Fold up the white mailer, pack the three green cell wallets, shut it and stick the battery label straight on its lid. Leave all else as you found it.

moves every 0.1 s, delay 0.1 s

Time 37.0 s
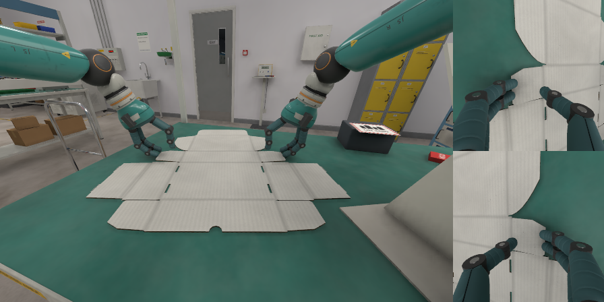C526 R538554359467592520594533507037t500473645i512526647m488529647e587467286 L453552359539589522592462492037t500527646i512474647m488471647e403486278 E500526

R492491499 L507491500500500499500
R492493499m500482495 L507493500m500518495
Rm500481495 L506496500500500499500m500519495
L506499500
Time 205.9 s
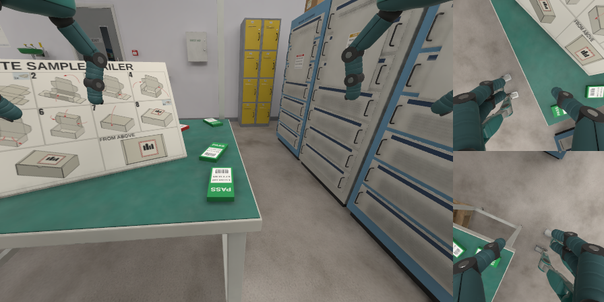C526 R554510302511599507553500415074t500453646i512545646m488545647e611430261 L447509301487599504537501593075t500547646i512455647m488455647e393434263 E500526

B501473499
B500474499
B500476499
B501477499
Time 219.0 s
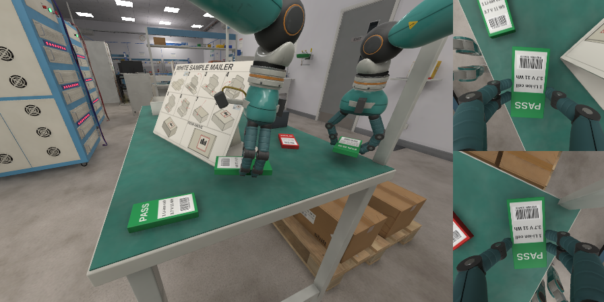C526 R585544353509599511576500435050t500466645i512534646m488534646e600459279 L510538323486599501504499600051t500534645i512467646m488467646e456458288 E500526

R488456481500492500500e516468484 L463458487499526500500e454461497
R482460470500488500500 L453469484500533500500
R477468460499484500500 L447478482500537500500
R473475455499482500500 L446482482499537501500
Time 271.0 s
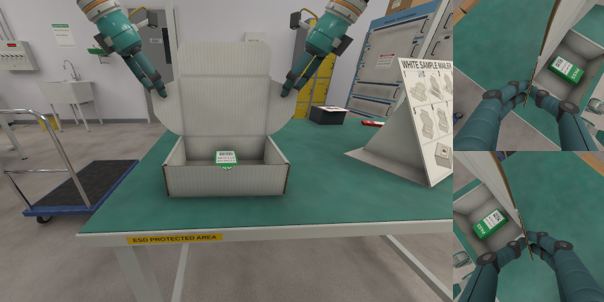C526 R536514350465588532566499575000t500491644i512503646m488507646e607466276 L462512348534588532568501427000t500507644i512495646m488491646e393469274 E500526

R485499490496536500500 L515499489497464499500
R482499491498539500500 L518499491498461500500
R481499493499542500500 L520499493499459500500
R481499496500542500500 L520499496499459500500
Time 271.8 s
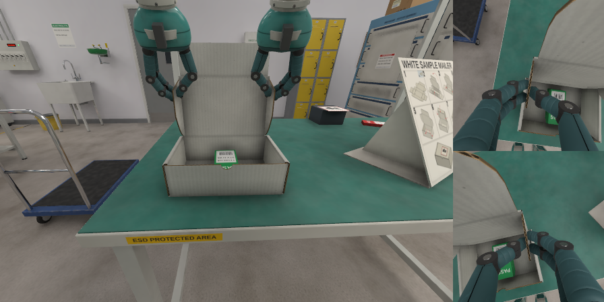C526 R525514346508589544598500481000t500491644i512504646m488506645e587461286 L472512344490590543598501521000t500507644i512494646m488492645e412465285 E500526

L503500500500497500500
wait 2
Rt500515492i500486493m500489495 Lt500485492i500513493m500512495
Rt500504499i500496499m500497499 Lt500496499i500503499m500503499
Rt500499500i500501500m500501500 Lt500501500i500499500m500499500
Rt500498500i500502500m500502500 Lt500502500i500498500m500498500
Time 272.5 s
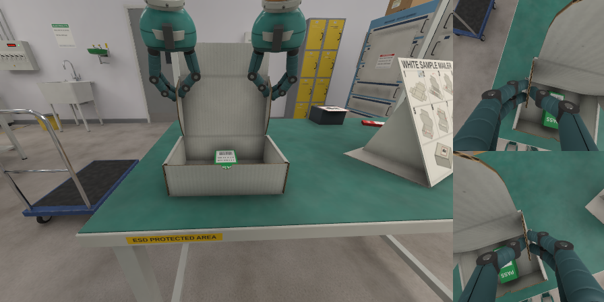C526 R525514346510589544598500478000t500490645i512504647m488507646e586461286 L473512344489589543597501524000t500508645i512493647m488491646e414465285 E500526

Rt500497499i500503499m500503499 Lt500503499i500497499m500497499
R499500501t500495500i500506500m500505500 Lt500506500i500494500m500495500
Rt500486500i500519499m500515500 Lt500515501i500483499m500485500
Rt500481501i500526499m500524500 Lt500520501i500474499m500477500
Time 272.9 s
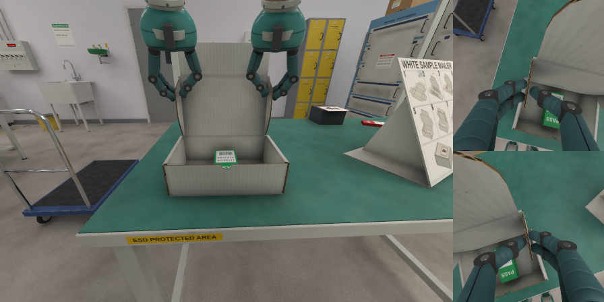C526 R525514346510589544598500479009t500486645i512510646m488513646e586461286 L473512344489590543597501523009t500513644i512488647m488485646e414465285 E500526

Rt500485501i500521500m500523499 Li500482500m500477499
R500500500t500492500i500510500m500518498 Li500492500m500483498
Ri500502501 Lm500490498
Rm500504500 Lm500496499
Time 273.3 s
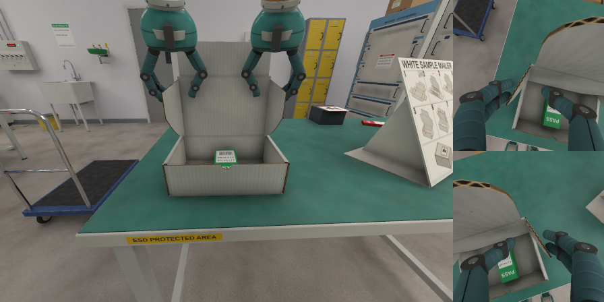C526 R525514346510589544598500479049t500469646i512532646m488539645e586461286 L473512344489590543597501523049t500531645i512469646m488460645e414465285 E500526

Rm500499500 Lm500500501
Ri500499500m500496501 Lm500504501
Rm500494501 Lm500506501
Rm500493501 Lm500508501
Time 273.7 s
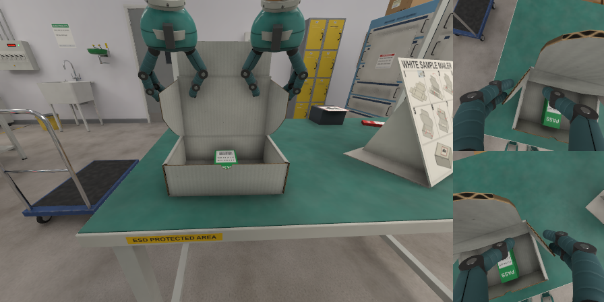C526 R525514346510589544598500479050t500469645i512531647m488540646e586461286 L473512344489590543597501523050t500531645i512469646m488459646e414465285 E500526

Rm500492501 Lm500508501
Rm500492500 Lm500508501
Rm500492500 Lm500508500
Rm500493500
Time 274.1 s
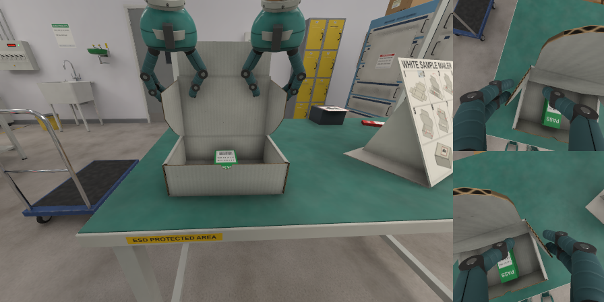C526 R525514346510589544598500479046t500469645i512531647m488534647e586461286 L473512344489590543597501523047t500531645i512469646m488465647e414465285 E500526

Rm500494500 Lm500506499
Rm500495500
R500497498500499500500 L500496499500501500500m500504500
R500486493500496500500 L499486493500504500500m500503500
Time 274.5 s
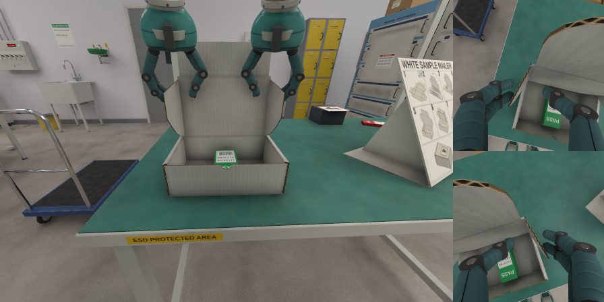C526 R525514346510589544598500479044t500469645i512531647m488530647e586461286 L473512344489590543597501523045t500531645i512469646m488469646e413464285 E500526

R503476489500491500500 L497476488501509500500
R510473488503481500500m500498499 L489473488503519500500m500502500
R520480491505472500500m500500499 L480479491505528500500m500501500
R528492499507465500500m500503500 L472492498507534500500m500499500
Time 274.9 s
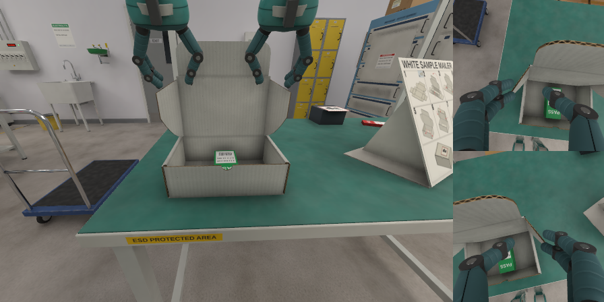C526 R527504342500588547600500500043t500469645i512531647m488527646e598457280 L470502340498588547600500503044t500531645i512469646m488471647e402460279 E500526

R531501505508462500500 L469501504508537500500m500498500e449504464
R532505507509462500500 L468504507509538500500
R530504507509463500500 L469504507510538500500
R527507507509465500500 L473507507510535500500
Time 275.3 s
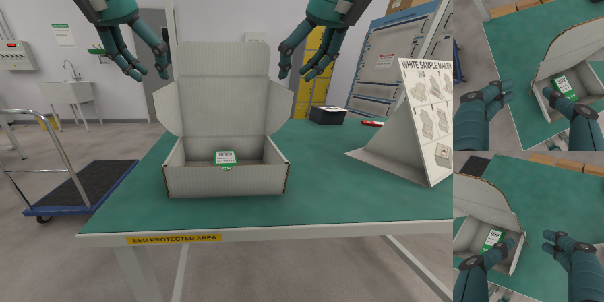C526 R540504344473582550586497552044t500469645i512531647m488530647e617461267 L458502342526582551587504450045t500531645i512469646m488470647e383463264 E500526

R523509508510467500500 L476509508510532499500
R518516508512468501500 L482516508511531499500
R511525509515468503500e509534491 L488525509514531498500
R506531509516471503500e503548495 L494531508516528497500e497541494
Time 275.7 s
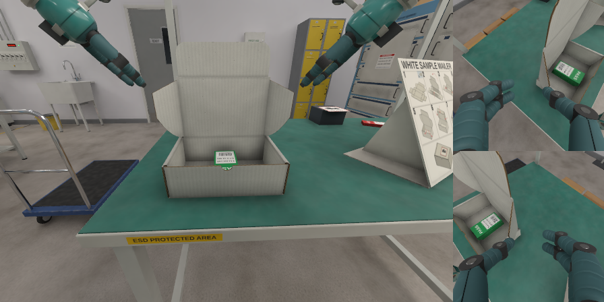C526 R548509347448573544552487584044t500469645i512531647m488530647e624470260 L449507345550574545554514417045t500531645i512469646m488470647e377471257 E500526

R502531507515477503500e497548498 L498530507515523496500
R500523505511484503500e496533499 L500523505511516497500
R499511502506492502500 L501511503506508499500
L500504500502502500500
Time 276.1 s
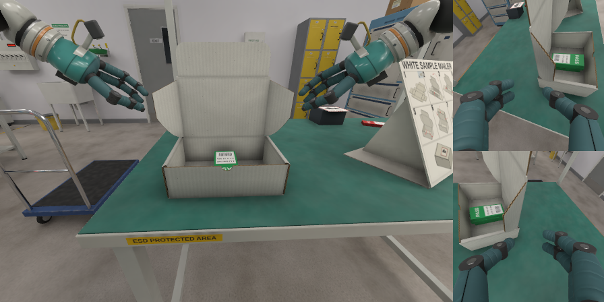C526 R549520349432563539527472592044t500469645i512531647m488530647e622485260 L449518347566563540529528408045t500531645i512469646m488470647e378484257 E500526

hold
R500501500
hold
L501500500
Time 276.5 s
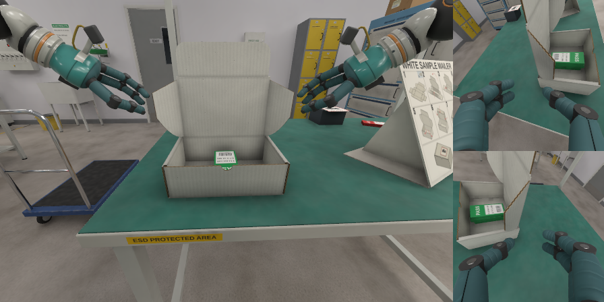C526 R548520349432562539526471592044t500469645i512531647m488530647e622484260 L449518347567563541529529409045t500531645i512469646m488470647e378483256 E500526

R500501500 L502500500
hold
hold
hold
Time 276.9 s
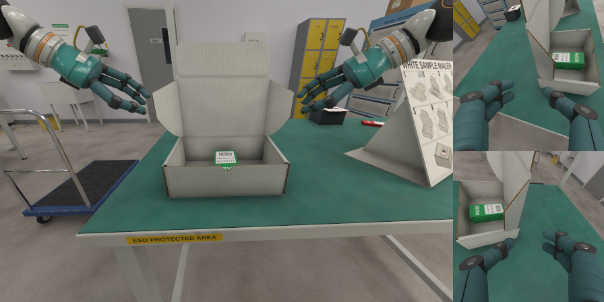C526 R548521349432562539526471592044t500469645i512531647m488530647e622485260 L449518347566563540529528409045t500531645i512469646m488470647e378483257 E500526

R490500500 L509500499
R479500499500499500500 L520500498501500500500
R473500499501498500500 L526500498501499500500
R472500499 L528500498501499500500
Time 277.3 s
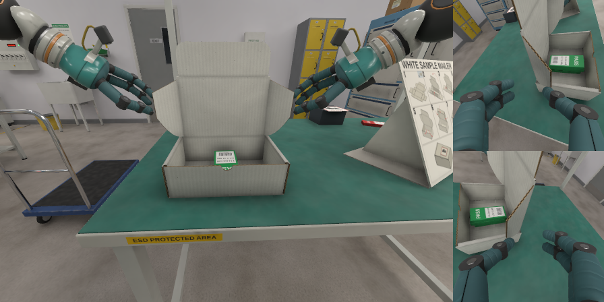C526 R541521349432562538525471592044t500469645i512531647m488530647e620485262 L456518347566562541529529409045t500531645i512469646m488470647e379484259 E500526

R471500499501499500500 L529500498501499500500
R470500499 L529500498501499500500
R471500499501499500500 L529500497501499500500
R472500499501498500500t500499501 L528500498501499500500t500501501
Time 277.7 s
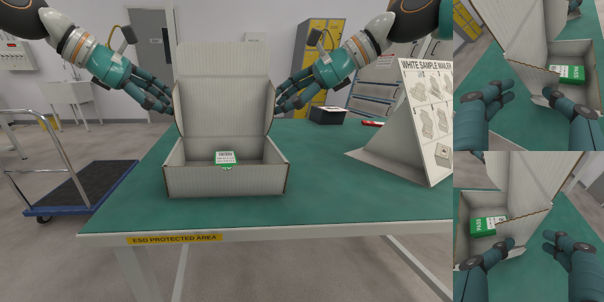C526 R529521349431562538523470592044t500469645i512531647m488530647e615486267 L468519346565562543530531410044t500530645i512469646m488470647e383484263 E500526

R475500499 L524500498501499499500t500502501
R481500499501499500500 L519500498t500502501
R490500499 L510500499i500502500
hold
